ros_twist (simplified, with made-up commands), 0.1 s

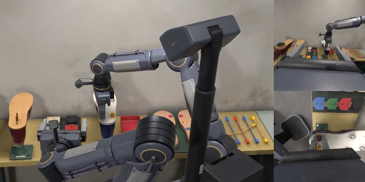R 531 -46 181, 0 0 -100, 91 -40 0, 15. L 321 225 373, 81 -59 -7, -59 -81 2, 110. Base. Camera -707 751 1207, 67 -52 -53, -60 -80 4

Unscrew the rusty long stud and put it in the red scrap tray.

right_twist: {linear: {x: 0.000, y: 0.000, z: 0.000}, angular: {x: 0.00, y: 0.00, z: 1.99}}
right_gripper: {position: 0.000}
left_twist: {linear: {x: 0.000, y: 0.000, z: 0.000}, angular: {x: 0.00, y: 0.00, z: 0.00}}
left_gripper: {position: 0.110}
cmd_vel: {linear: {x: 0.000, y: 0.000}, angular: {z: 0.00}}
